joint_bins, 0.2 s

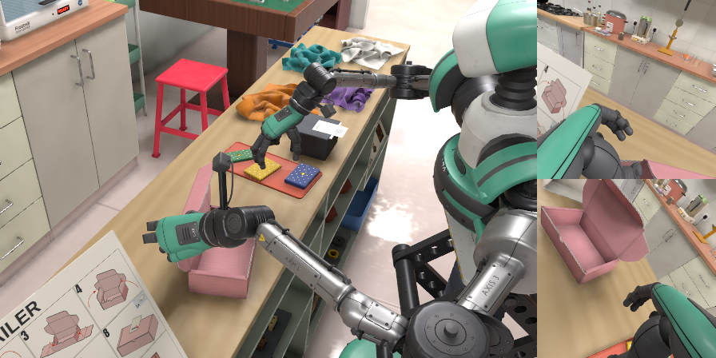R joints 33 61 -26 126 57 -76 23, 454 -211 125, -6 -2 -100, 92 39 -6, 73, tips 15 3 125, 23 91 125, 6 91 125, -10 40 66, -21 39 59. L joints 80 60 -76 104 57 -40 96, 622 157 203, 26 -71 -65, -91 -40 8, 40, tips 15 -19 124, 24 -74 125, 6 -74 125, -10 -40 66, -21 -39 60. Torso joints 250. Base. Camera 410 885 873, 5 -80 -59, -99 -10 5

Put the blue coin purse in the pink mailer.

113 145 139 138 124 126 156 194 128 128 128 128 128 128 128 128 128 128 128 128 128 128 128 128 128 128 128 128 128 128 106 128 128 128 128 128 128 128 128 128 128 128 128 128 128 128 128 128 128 128
